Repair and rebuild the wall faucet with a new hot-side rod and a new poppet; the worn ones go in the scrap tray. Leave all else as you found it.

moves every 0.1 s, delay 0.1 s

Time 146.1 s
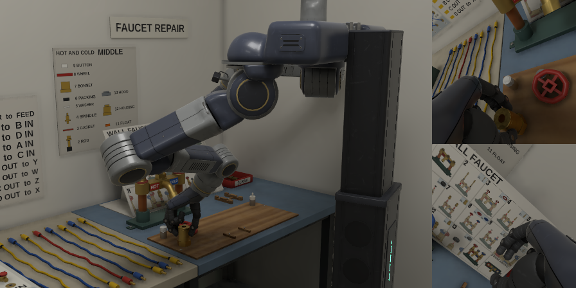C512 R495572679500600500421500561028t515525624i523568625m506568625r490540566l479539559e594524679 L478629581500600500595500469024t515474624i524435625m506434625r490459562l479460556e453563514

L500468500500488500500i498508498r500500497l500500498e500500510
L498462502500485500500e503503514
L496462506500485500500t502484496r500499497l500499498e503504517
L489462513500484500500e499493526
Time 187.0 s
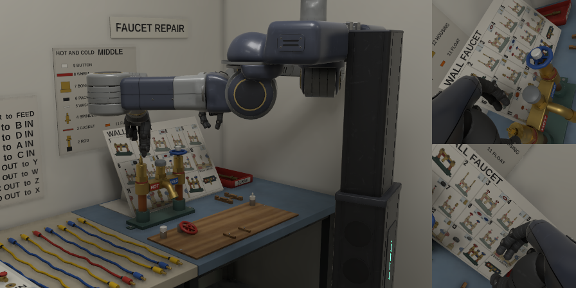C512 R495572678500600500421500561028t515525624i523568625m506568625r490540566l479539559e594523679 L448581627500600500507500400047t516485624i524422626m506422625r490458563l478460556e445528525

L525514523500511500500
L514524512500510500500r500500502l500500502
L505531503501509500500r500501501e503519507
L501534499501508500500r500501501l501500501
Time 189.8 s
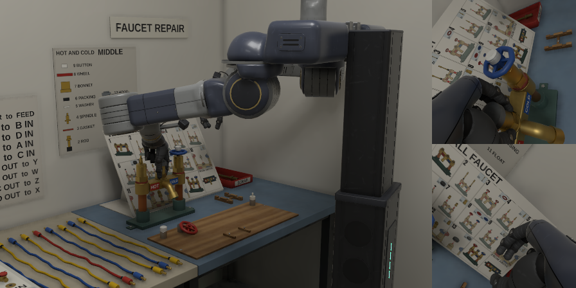C512 R495572679500600500421500561028t515525624i523568625m506568625r490540566l479539559e594523679 L456603637501600500501500400022t512473624i525438625m506434625r490460561l479461555e448540534

L499499497500481501500t509461481l500500498
L499499497500480501500r500499497l500499498
L499499497500478501500
L499499497500478501500t512461481m496522489r500499498l500499499e502495510
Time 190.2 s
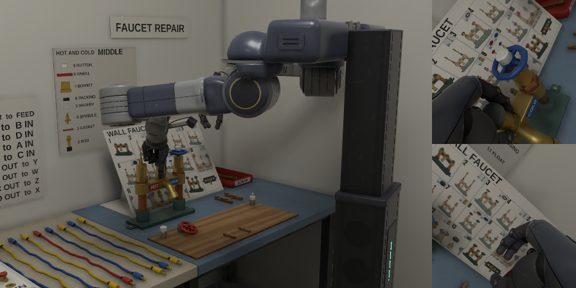C512 R495572679500600500421500561028t515525624i523568625m506568625r490540566l479539559e594523679 L457603637501600500528500404022t510472623i524438625m509434625r490459558l479460553e448537536

L498499497500479501500
L498499497500487501500m497523489r500499498l500499499
L498499497500495501500
hold
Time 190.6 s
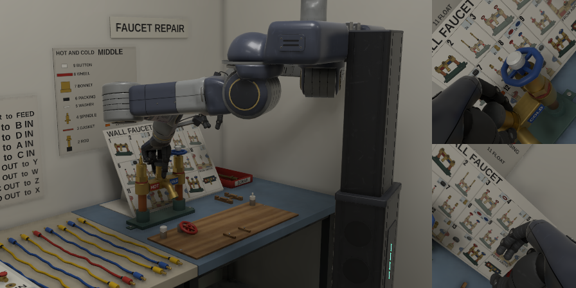C512 R495572679500600500421500561028t515525624i523568625m506568625r490540566l479539559e594523679 L456603637501600501549500413022t516472624i524436626m506435625r490458557l479460552e448536538

hold
L500499498499481501500t504462482m498521490l500499499
L500499498499462500500e511501529
L500499498499455500500
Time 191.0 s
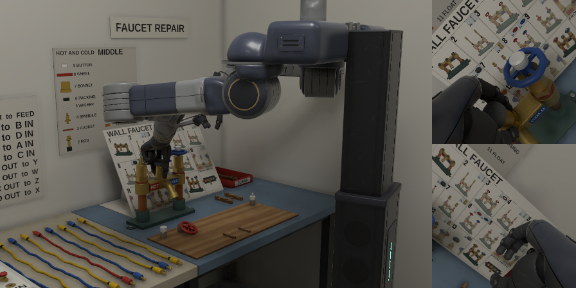C512 R495572679500600500421500561028t515525624i523568625m506568625r490540566l479539559e594523679 L456603637500600500559500419022t519472624i523436626m506435625r490457556l478459551e449536540

L500499497499455500500t501462482i497524490m502518491e519504537
L500499497500455500500t498468487i498520493m503513494r499499499
L500499497500455501500t497471488i499519493m502512494e526505538
L500499497499455500500t497472489i499518493
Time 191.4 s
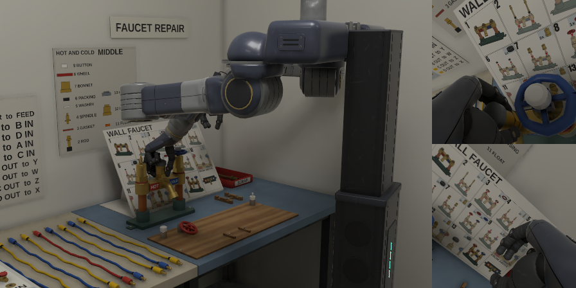C512 R495572679500600500421500561028t515525624i523568625m506568625r490540566l479539559e594523679 L456603637501600501596500474022t520473624i522436626m505436625r490457556l478458550e456538555

L500499497499458500500t497473490i498516494m500513494
L501499496500474500500t500468487i497517493m500515493
L501499496500491500500t501464485i496519493m500517492
Lt503461482i496521492m499520491
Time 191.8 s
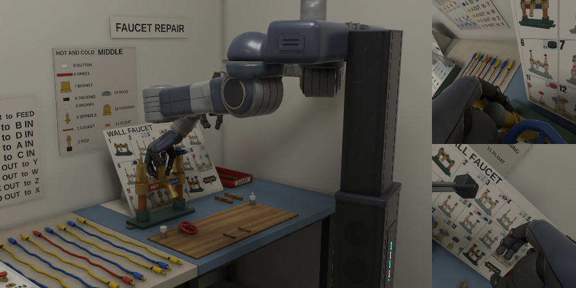C512 R495572679500600500421500561028t515525624i523568625m506568625r490540566l479539559e594523679 L456603637500600500596500529022t516473624i525437625m506435625r490457555l478458550e467541568

hold
Lt502469488i497516494m500515493
L501499496499500500500t500489497i498505498m502505498
L501499496500499500500t500501500i499499500m501499500
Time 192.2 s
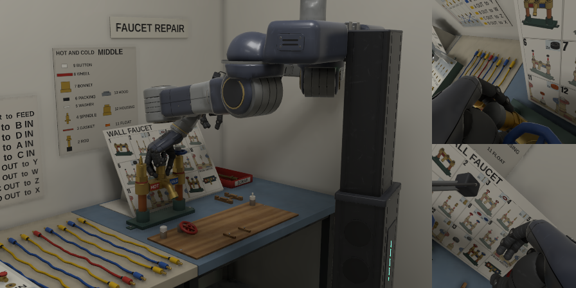C512 R495572679500600500421500561028t515525624i523568625m506568625r490540566l479539559e594523679 L456603637500600501595500531021t516473624i525438625m504436625r490457555l478458550e467541568

L501499497500500500500t500502500i499498500m500498500
L501498497t499503500i500497500m500497500
L501492497500502499500t499503500i500496500m500496500
L500487498500505499500t498503500i499493500m500495500r500502504l500502504e495490498
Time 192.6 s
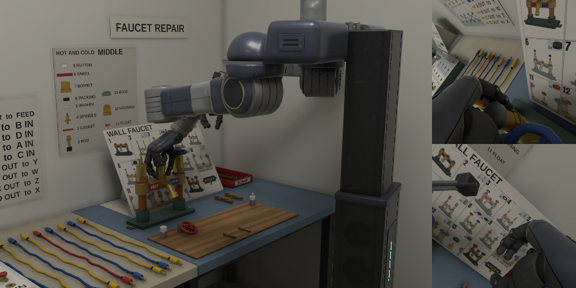C512 R495572679500600500421500561028t515525624i523568625m506568625r490540566l479539559e594523679 L456602636500600500595500532030t517477624i525433626m506433625r490457555l478458550e467540568

L500489499500524500500r501504505l500501503e483489485
L500496500500544500500t499500500i499497499m501498500r500501505l501502506e471493467
L500499498500553500500i500500499r500500503l501501503e468494459
L500499498501555500500i500501500r500500502
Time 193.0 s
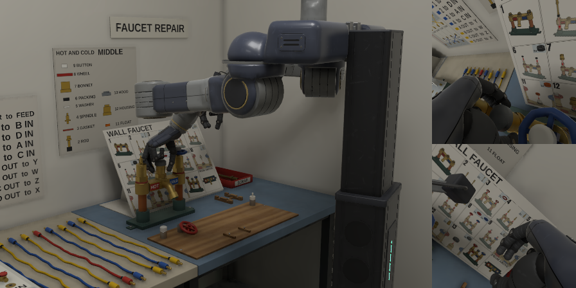C512 R495572679500600500421500561028t515525624i523568625m506568625r490540566l479539559e594523679 L456599637500600500599500488036t515479624i523427625m506428625r490459561l478460555e457536556

L501500498501556499500r500500502l500500502e475496455
L501500499500554499500r500500502
L501499499501548500500r500500502e487494468
L501498499501542500500r500500502l501500502
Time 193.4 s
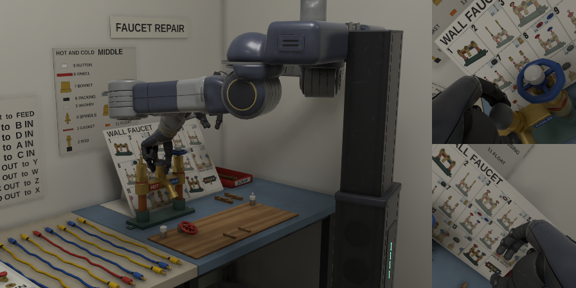C512 R495572678500600500421500561028t515525624i523568625m506568625r490540566l479539559e594523679 L456599636500600499560499420035t515479624i524428625m507428625r490459563l478461558e448534539

L501498499501539499500r500500502e495500484
L500499500501537499500
L499499500501535500500
L499499499501532500500
